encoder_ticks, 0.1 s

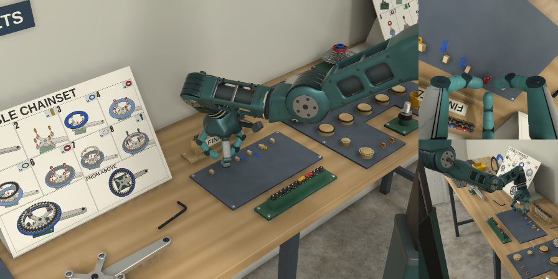R joints -71 46 44 -37 -107 -68, 303 452 23, 0 0 -100, -69 73 0, 23, tips 0 -20 137, 17 10 137, -17 10 137. Torso joints 732. Base. Camera -808 364 843, 82 9 -56, 9 -100 -3
1241,2575,2543,1630,828,1272,23,0,-20,137,17,10,137,-17,10,137,732,0,0,2048

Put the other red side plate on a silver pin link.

1242,2576,2531,1631,837,1278,23,0,-20,137,17,10,137,-17,10,137,732,0,0,2048
